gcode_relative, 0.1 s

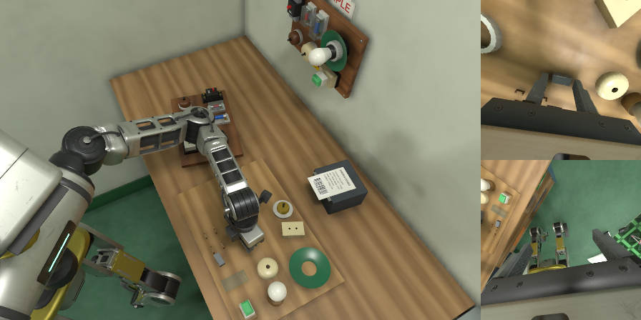R 352 -196 331, 0 0 -100, 0 -100 0, 110. L 419 203 30, 0 0 -100, 74 -67 0, 46. Base. Camera 499 -152 933, -13 55 -82, 98 22 -1

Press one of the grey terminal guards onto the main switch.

T2 G91 G1 X-0.1 Y0.1 Z-1.6
